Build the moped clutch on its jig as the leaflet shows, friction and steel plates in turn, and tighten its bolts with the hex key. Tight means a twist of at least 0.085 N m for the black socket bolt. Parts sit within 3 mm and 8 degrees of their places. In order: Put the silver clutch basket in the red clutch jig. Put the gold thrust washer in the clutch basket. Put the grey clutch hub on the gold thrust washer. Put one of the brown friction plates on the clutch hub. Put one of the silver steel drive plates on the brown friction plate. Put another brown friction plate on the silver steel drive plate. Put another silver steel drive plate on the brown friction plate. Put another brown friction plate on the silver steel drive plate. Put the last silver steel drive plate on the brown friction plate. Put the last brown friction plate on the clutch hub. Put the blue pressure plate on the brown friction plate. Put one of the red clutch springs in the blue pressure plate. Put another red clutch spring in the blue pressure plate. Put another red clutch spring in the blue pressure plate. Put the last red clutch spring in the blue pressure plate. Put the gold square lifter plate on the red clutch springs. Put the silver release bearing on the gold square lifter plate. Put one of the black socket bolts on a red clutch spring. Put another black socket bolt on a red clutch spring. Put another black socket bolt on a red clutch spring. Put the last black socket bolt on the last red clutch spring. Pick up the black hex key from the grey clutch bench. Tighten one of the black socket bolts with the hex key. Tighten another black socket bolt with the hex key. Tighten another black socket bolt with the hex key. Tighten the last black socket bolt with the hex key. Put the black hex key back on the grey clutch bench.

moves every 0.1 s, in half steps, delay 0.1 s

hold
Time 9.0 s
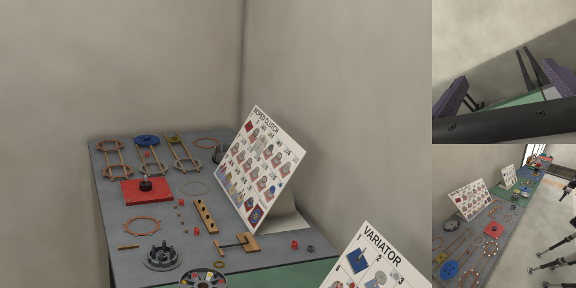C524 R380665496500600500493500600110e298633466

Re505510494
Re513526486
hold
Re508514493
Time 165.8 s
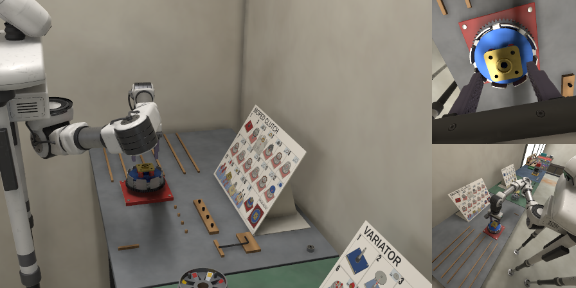C524 R447698661499600501596500529065e455638570

B504500500
B515502500
B531505500
B544507500
B552508500
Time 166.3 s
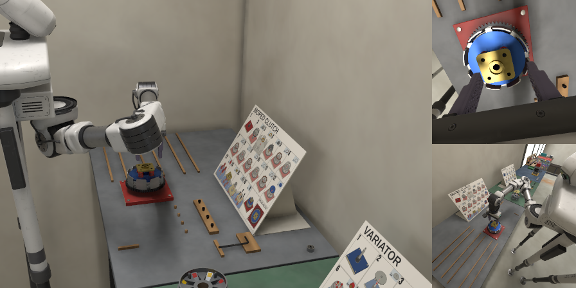C524 R452698663500600501596500529065e461638572

B554508500
B549508500
B539506500
B524504500
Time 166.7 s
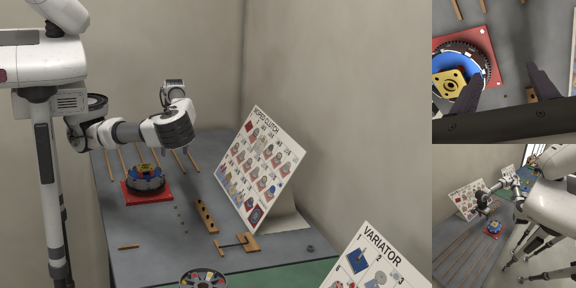C524 R473698673499600501596500529065e481638582

hold
hold
R505488480 B500500500
R520482458500500500470
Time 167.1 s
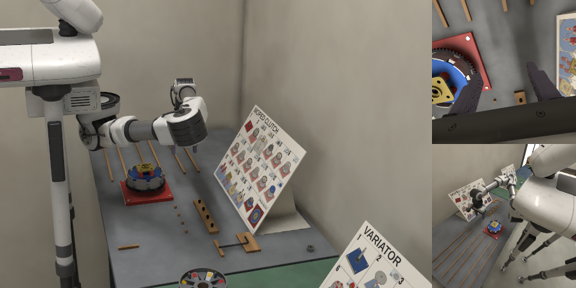C524 R478698676499600501596500529065e487638585

R540484430
R550484404
R555486389
R559492386
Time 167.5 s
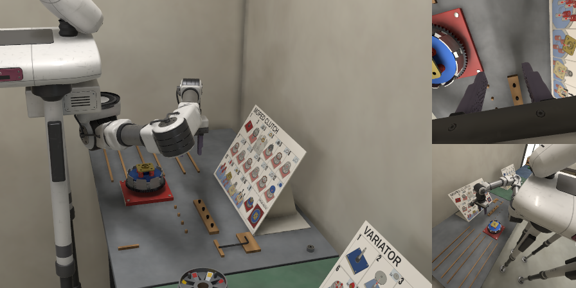C524 R486694662499600501596500529045e476641572

R562498388
R562498388498502499500
R564500389e438512466
R567504388e440490473
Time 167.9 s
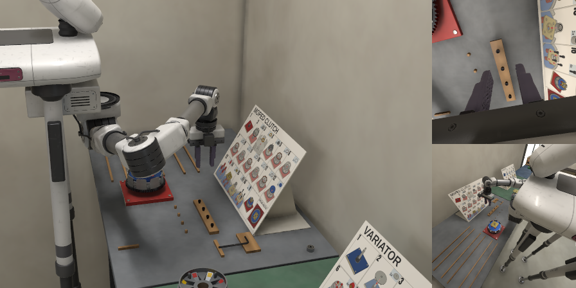C524 R499693639500600501596500529035e459649558

R568506389e453490482
R568508390
R571510392498500499500
R575514394
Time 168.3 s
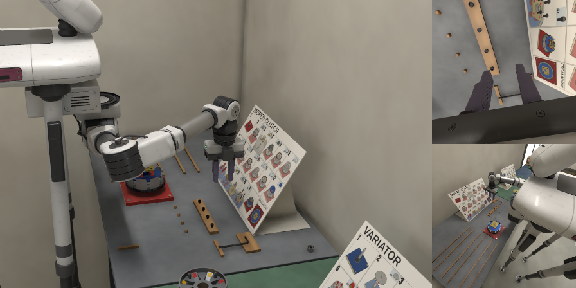C524 R514694615500600501596500529035e449649553

R577516399
R579520403
R585524405
R588528409498502499500
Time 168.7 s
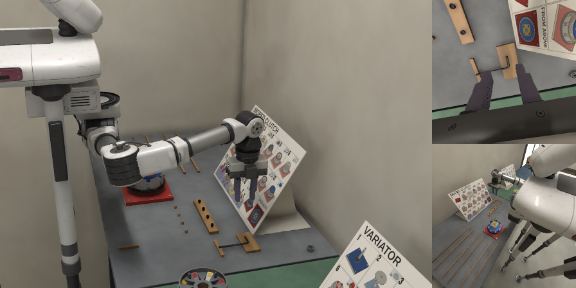C524 R531697593500600501596500529035e450652553

R594534419
R600540430
R605552452
R607562476496500498500
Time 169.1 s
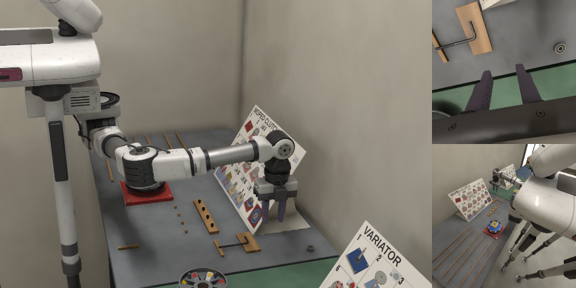C524 R550704575500600501596500528035e462655558

R599568511
R585568540
R562554547
R541536539
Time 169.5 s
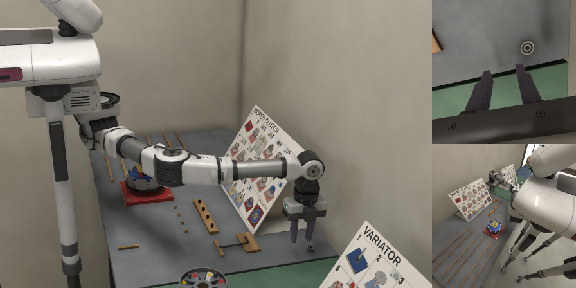C524 R570718575500600501596500527035e480662572

R522518524
hold
hold
hold
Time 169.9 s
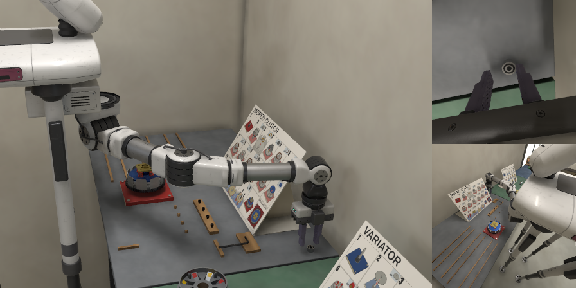C524 R576723580500600500596500527035e485664577

hold
R505508503
R512514503499498502500
R510518502
R505518503500500500500
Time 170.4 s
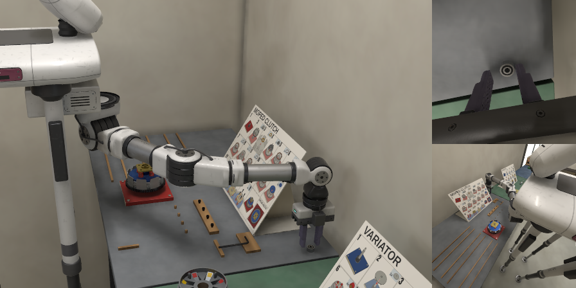C524 R577724581500600500596500528035e486665578

R502512501
hold
hold
R500500500500500500465
hold
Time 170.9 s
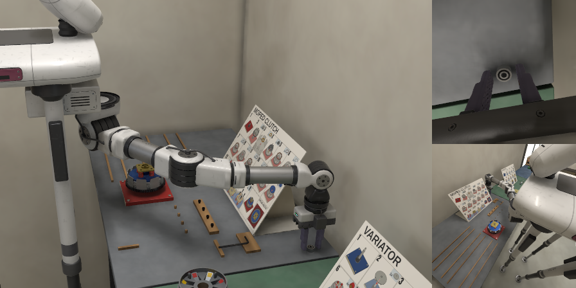C524 R578727581500600500596500528035e487666579

hold
hold
hold
hold
hold
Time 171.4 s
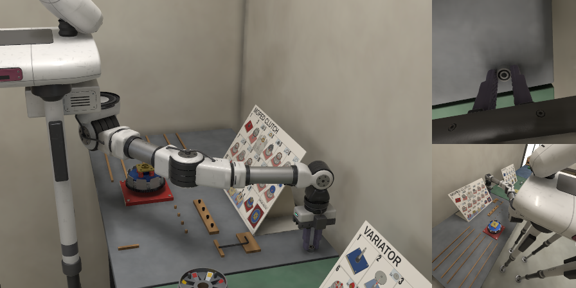C524 R578727581500600500596500528020e487666579

hold
R494482493
R487462485
R473438469
R456422457
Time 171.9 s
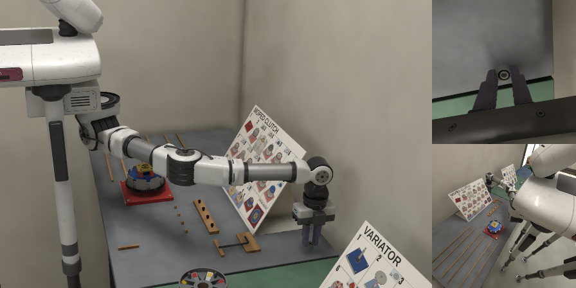C524 R576721579500600500596500528020e486664578

R441410461
R432406479
R423412508
R418422537
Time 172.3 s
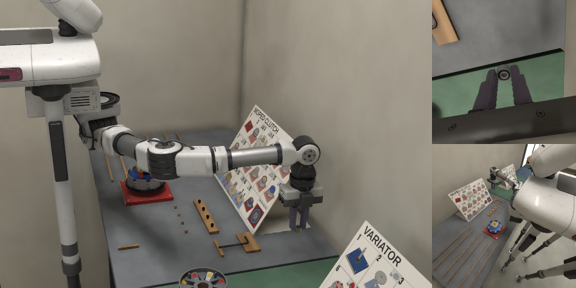C524 R563702572501600500596500528020e474655567

R419436563e439476465
R424450581
R429464593e463472485
R434472602502500501500e468452493
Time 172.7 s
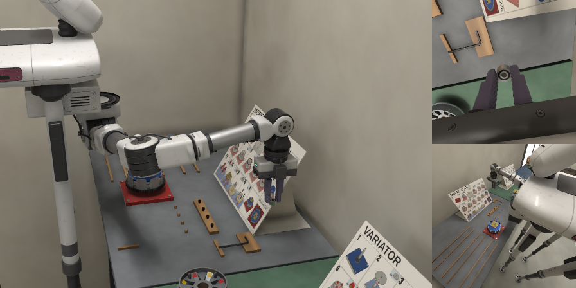C524 R545689586500600499596500528020e461648559

R438480608e480460499
R440488611502498501500e494474504
R444496613
R447498616
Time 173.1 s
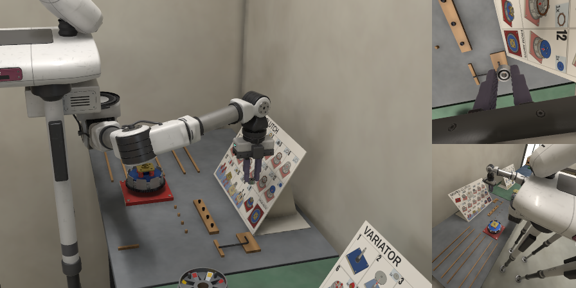C524 R532686608500600499596500529020e457640558

R449502617
R452504619
R453508617e547496531
R456512616e554502535
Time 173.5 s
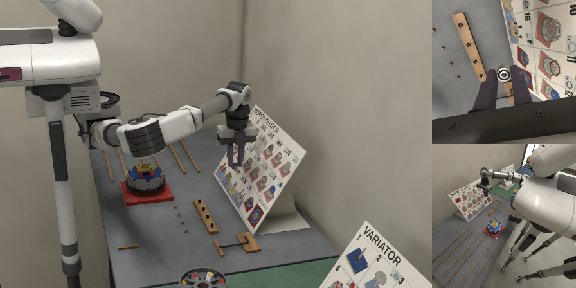C524 R520686633500600499596500529020e462637562

R456516616e559498544
R458518617
R460522612
R464526603503498499500
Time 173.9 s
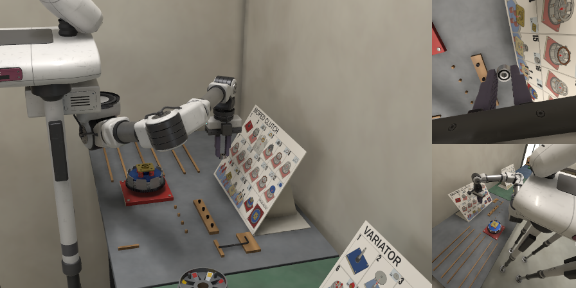C524 R510690658499600499596501529020e474636572

R473528576
R484524548
R493514523
R499504506500500500500
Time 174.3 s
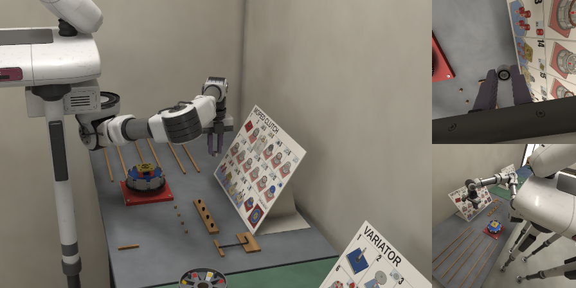C524 R505695672500600500595500530020e484635583

R500500500
hold
hold
B493501500
B481502500
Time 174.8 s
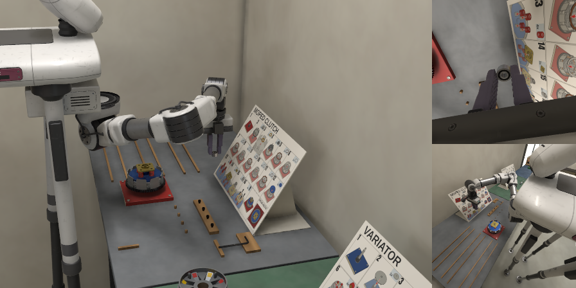C524 R505696672500600500595500530020e484635583

B468503500
B456505500
B446506500
B440506500
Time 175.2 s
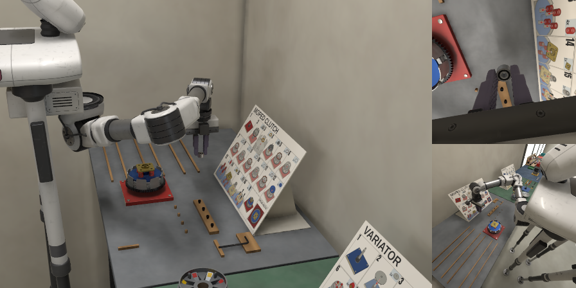C524 R490696669500600500595500530020e472635581

B438506501
B438507501
B441507500
B448506500
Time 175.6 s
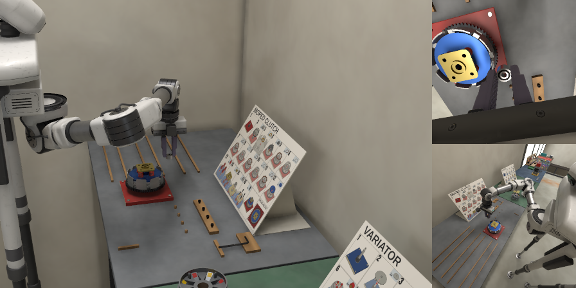C524 R463696664500600500595500530020e446635576

B457504500
B468503500
B481502500
hold
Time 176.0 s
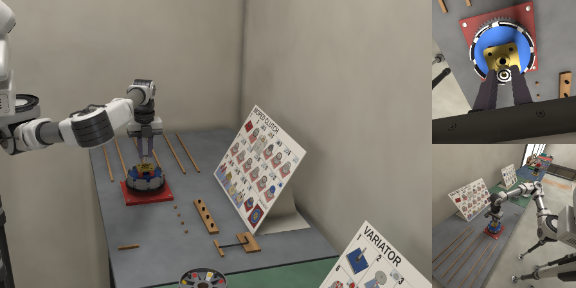C524 R446695660500600500595500530020e427635572

hold
hold
hold
hold
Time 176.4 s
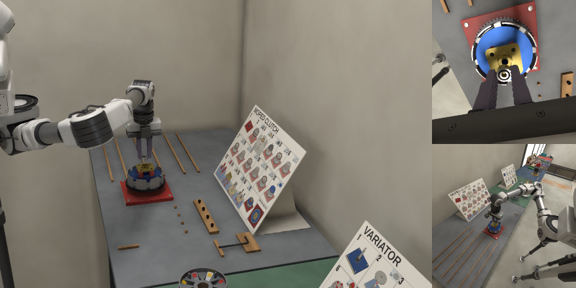C524 R446696661500600500595500530020e426635572

hold
hold
R502510501
R501520503
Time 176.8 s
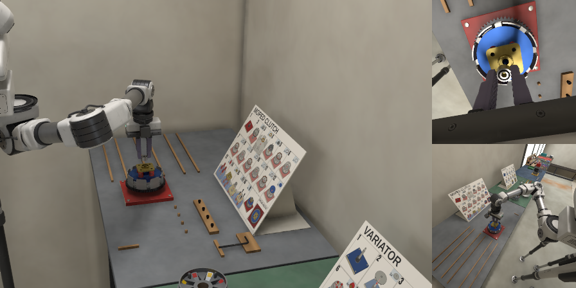C524 R446696661500600500595500530020e426635572

R503524504
R503522504
R501514503
hold
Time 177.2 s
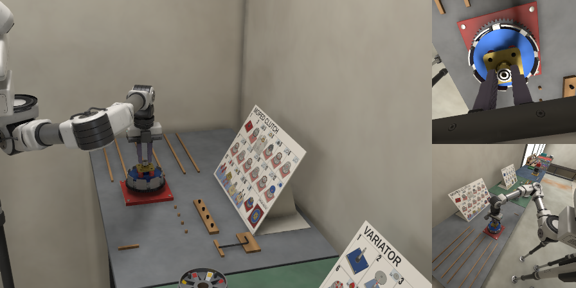C524 R447701661500600500595500530020e427637572

R500500500
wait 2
R500502500499500502500
R501504498
R501504498499500502500
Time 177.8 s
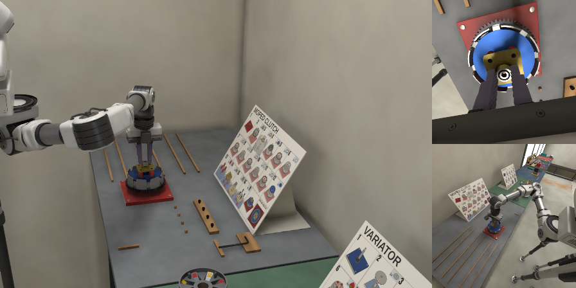C524 R447701661499600500595501530020e427638573

hold
R499502502
hold
hold
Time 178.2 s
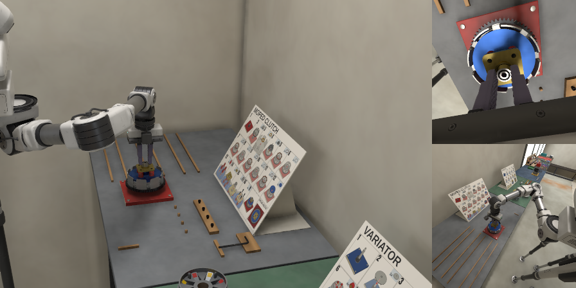C524 R447701661499600500595501530020e427638573

hold
R501502498
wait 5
R500504500
hold
R500506500
hold
hold
R500508500
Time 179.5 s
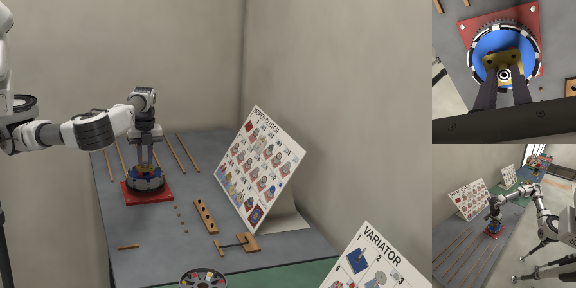C524 R447702661499600500595501530020e427638573

R500512500
R500514500
R500514500
R500516500499500502500
R500518500
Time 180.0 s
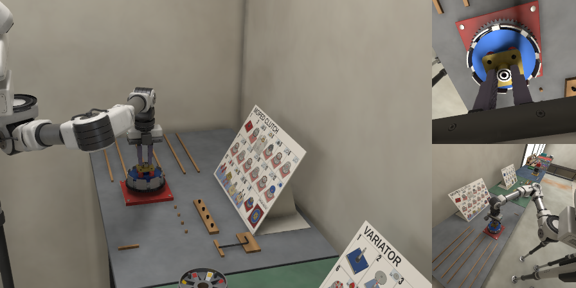C524 R447702661499600500595501530020e428638573

R500518500
R500520500
hold
hold
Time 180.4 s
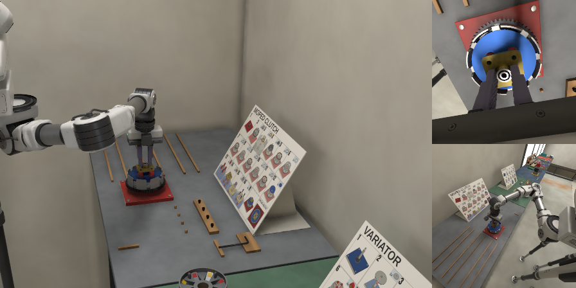C524 R447703661499600499595502530021e428639573

R500510500
R500504500
R500502500
R500498500
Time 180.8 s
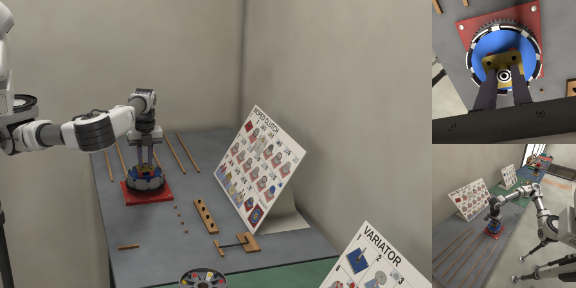C524 R447703661498600499595502530020e428639573

hold
hold
hold
hold
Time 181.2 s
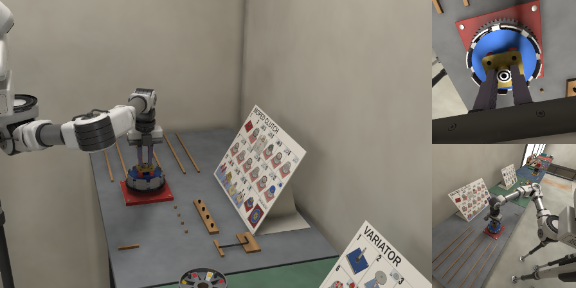C524 R447703661498600499595502530020e428639573

R499498502500498500500
hold
hold
hold
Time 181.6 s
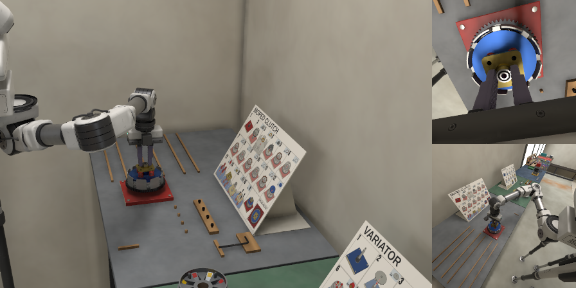C524 R447703661498600499595502531020e428639573

R500500500500500500510
R500500500500500500509
hold
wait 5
R500492500501500498500
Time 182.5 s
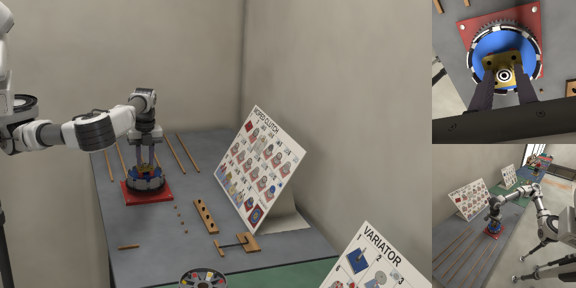C524 R447703661498600499595502531029e428639573

R499484497502500496471
R499486497502500496500
hold
hold
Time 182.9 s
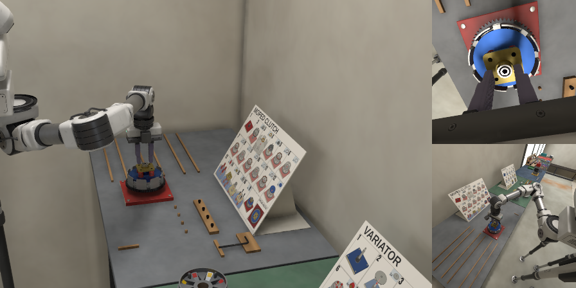C524 R446700661500600500595500531024e427638572

hold
hold
hold
hold
R500504500
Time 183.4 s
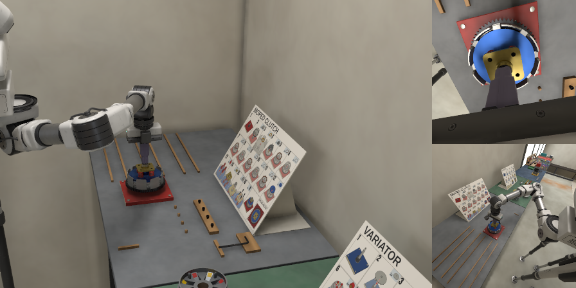C524 R446701661500600500595500531000e427638572

R501506503
R501508503
R500506500
R500506500
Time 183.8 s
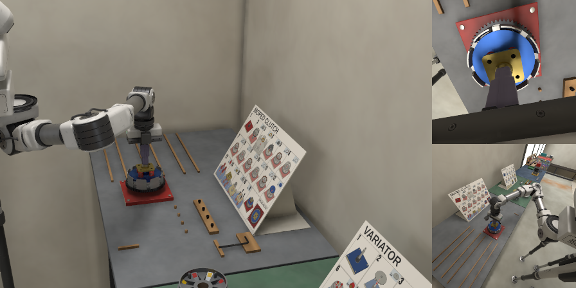C524 R447702661500600500595500531000e427638572

R500508500
R501510498
R501512498
R501514498
R500516500
R500518500
R501520498
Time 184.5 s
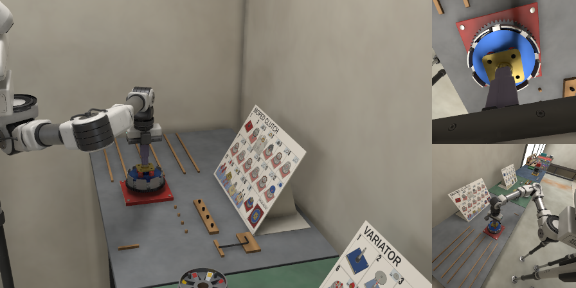C524 R446702661500600501595500531000e427638572

R501522498
R501524498
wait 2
R501518498
R501512498
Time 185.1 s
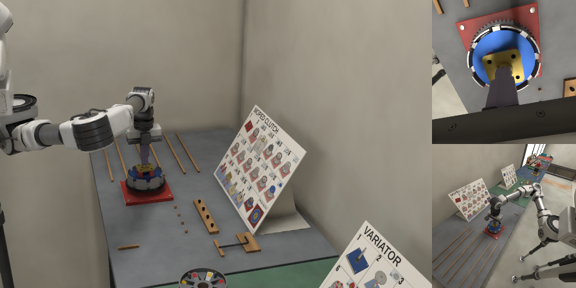C524 R446702661500600501595499531000e427638572

R501506498
R500498500
R500486500
R500478500
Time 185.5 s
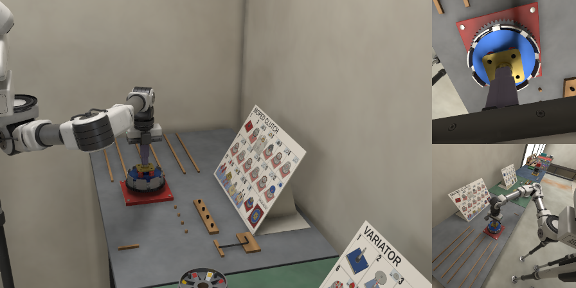C524 R447701661500600500595500531000e427638572

R500484500
hold
hold
hold
hold
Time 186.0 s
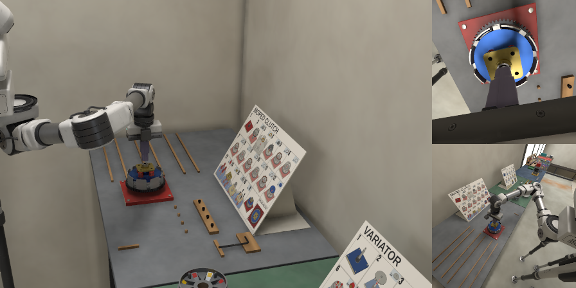C524 R447699661500600500595500531000e427637572

R514492493500494500500
R532488484500482500520
R555500473500462500500
R576516465499442502500
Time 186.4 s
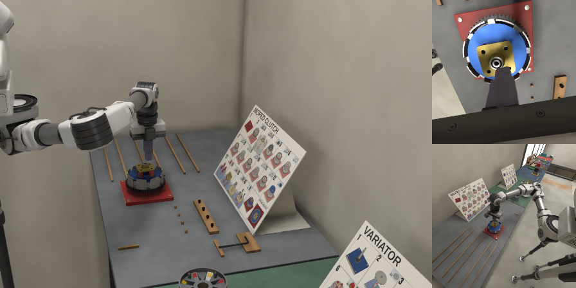C524 R451697659500600500592500540000e426637572

R591532457499430502500
R599542454500426500500
R601550451498438499500
R600556452498454499500
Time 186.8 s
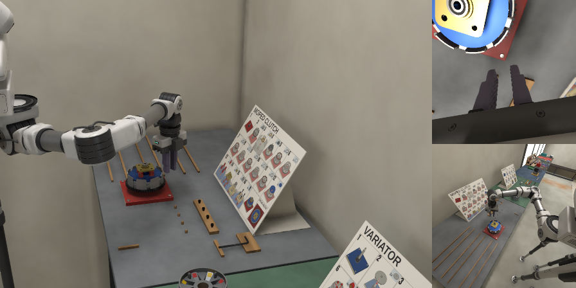C524 R471704650499600500561500579020e428646570

R594562456500472500500
R584564463
R559554475499498497500
R534542485
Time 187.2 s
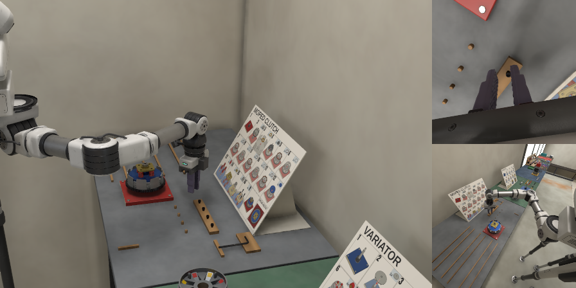C524 R490717642499600500547501588020e431655572

R514522493
R504508500
hold
hold
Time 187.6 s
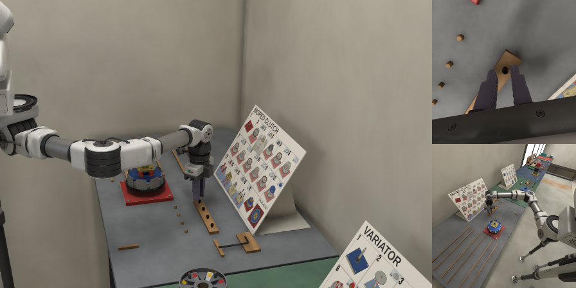C524 R493721641500600500547500588020e432658574

R503514499
R505524498500500500487
R504520500
hold
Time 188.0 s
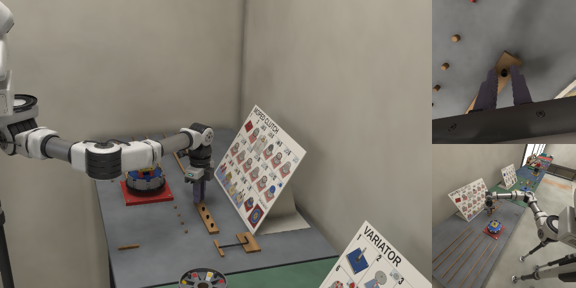C524 R494724640500600500547500588020e432659574

hold
hold
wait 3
R496478500
R487454505
